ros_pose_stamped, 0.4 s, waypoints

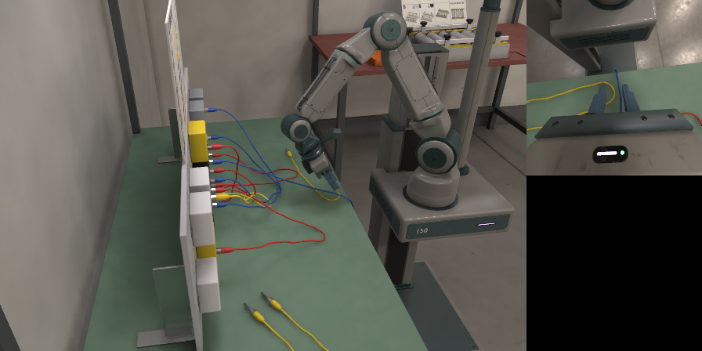R 39 -306 71, 0 53 -85, 100 -2 -1, 29. Base. Camera 1192 -649 821, -85 10 -52, 13 99 -2
pose: {position: {x: 0.0392, y: -0.3065, z: 0.0711}, orientation: {x: -0.689, y: -0.671, z: -0.192, w: 0.195}}
gripper: {position: 0.0290}
base: {forward: 0.0000, left: 0.0000, turn_left: 0.000}

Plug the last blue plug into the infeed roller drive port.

pose: {position: {x: 0.0515, y: -0.2694, z: 0.0238}, orientation: {x: -0.675, y: -0.705, z: -0.144, w: 0.161}}
